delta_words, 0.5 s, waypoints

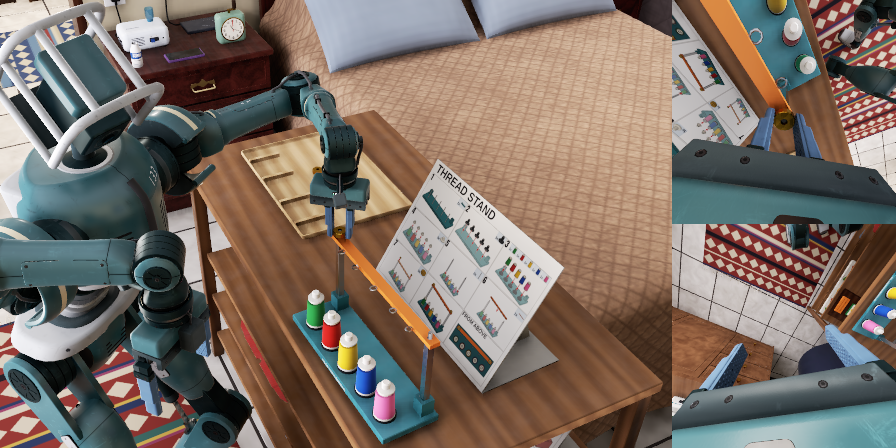R -222 851 782, 0 100 0, 43 0 90, 110. L 5 996 1308, 0 100 0, -97 0 23, 27. Base. Camera 1220, 0 60 80, 100 0 0

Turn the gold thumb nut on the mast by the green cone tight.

L right 0 cw 59 close 27
